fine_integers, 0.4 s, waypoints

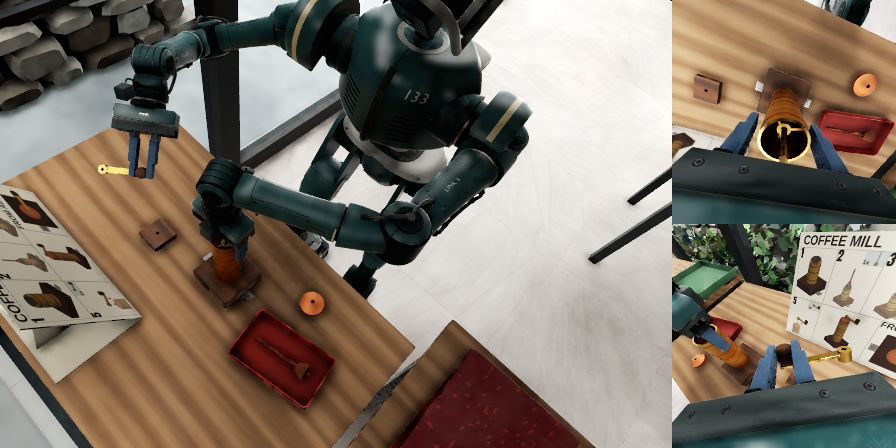R 506 -274 1002, 68 48 -56, 59 -81 1, 20. L 488 -76 936, 0 0 -100, -1 100 0, 69. Base. Camera 769 242 1754, -49 -19 -85, -60 78 17
50640,-27415,100220,-24198,-7945,-12991,2028,48761,-7563,93629,-201,31389,49,6903,0,0,0

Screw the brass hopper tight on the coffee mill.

50618,-27402,100186,-24197,-7948,-12997,0,48735,-7545,93641,-13143,28543,10,6903,4,-2,1
